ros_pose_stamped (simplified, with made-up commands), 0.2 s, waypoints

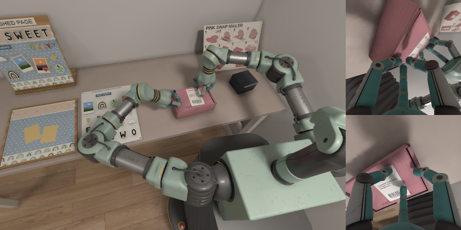R 543 22 91, 1 -5 -100, -78 -63 2, 52, tips 0 -36 148, 28 16 146, -28 17 147. L 477 173 93, 12 -78 -62, 90 -17 39, 11, tips 0 15 146, 9 -7 145, -12 -7 147. Base. Camera -29 343 822, 51 -15 -85, -18 -98 7
right_pose: {position: {x: 0.5429, y: 0.0217, z: 0.0909}, orientation: {x: 0.902, y: -0.431, z: 0.015, w: 0.018}}
right_gripper: {position: 0.0520}
right_thumb: {thumb_x: 0.0000, thumb_y: -0.0362, thumb_z: 0.1479}
right_index: {index_x: 0.0284, index_y: 0.0163, index_z: 0.1465}
right_middle: {middle_x: -0.0285, middle_y: 0.0167, middle_z: 0.1468}
left_pose: {position: {x: 0.4765, y: 0.1734, z: 0.0930}, orientation: {x: 0.741, y: 0.509, z: -0.188, w: 0.395}}
left_gripper: {position: 0.0107}
left_thumb: {thumb_x: 0.0000, thumb_y: 0.0147, thumb_z: 0.1462}
left_index: {index_x: 0.0089, index_y: -0.0066, index_z: 0.1453}
left_middle: {middle_x: -0.0124, middle_y: -0.0071, middle_z: 0.1471}
base: {forward: 0.0000, left: 0.0000, turn_left: 0.000}

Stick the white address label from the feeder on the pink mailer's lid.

right_pose: {position: {x: 0.5121, y: 0.0606, z: 0.0926}, orientation: {x: 0.902, y: -0.431, z: 0.015, w: 0.022}}
right_gripper: {position: 0.0503}
right_thumb: {thumb_x: 0.0000, thumb_y: -0.0330, thumb_z: 0.1471}
right_index: {index_x: 0.0287, index_y: 0.0164, index_z: 0.1466}
right_middle: {middle_x: -0.0285, middle_y: 0.0165, middle_z: 0.1469}
left_pose: {position: {x: 0.4759, y: 0.1723, z: 0.0864}, orientation: {x: 0.741, y: 0.508, z: -0.191, w: 0.396}}
left_gripper: {position: 0.0259}
left_thumb: {thumb_x: 0.0000, thumb_y: 0.0148, thumb_z: 0.1463}
left_index: {index_x: 0.0309, index_y: -0.0151, index_z: 0.1520}
left_middle: {middle_x: -0.0123, middle_y: -0.0069, middle_z: 0.1471}
